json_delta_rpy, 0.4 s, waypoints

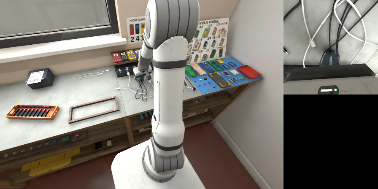R 550 -110 14, 26 2 -97, -6 100 0, 8. Base. Camera -6 120 572, 59 -25 -77, -39 -92 0

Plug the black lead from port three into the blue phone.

{"arm": {"position": {"x": -2.9, "y": -2.4, "z": 66.0}, "rotation": {"roll": -0.1, "pitch": -0.1, "yaw": -0.5}, "grip": 0.00}, "base": {"forward": 0.1, "left": 0.0, "turn_left": 0.0}}
